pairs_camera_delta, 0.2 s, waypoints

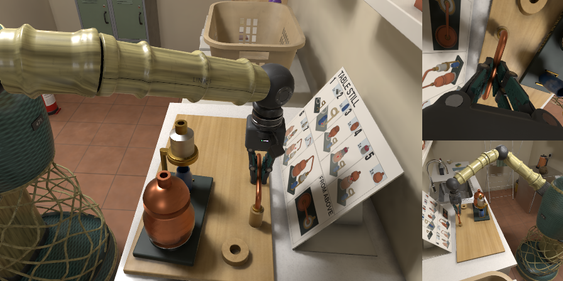R 115 75 749, -1 78 62, -99 -7 8, 11. Camera 647, 1 -78 -63

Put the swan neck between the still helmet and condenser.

position x=+0 y=-5 z=-3 rotation rx=+0.0 ry=+0.0 rz=+0.0 grip=-11
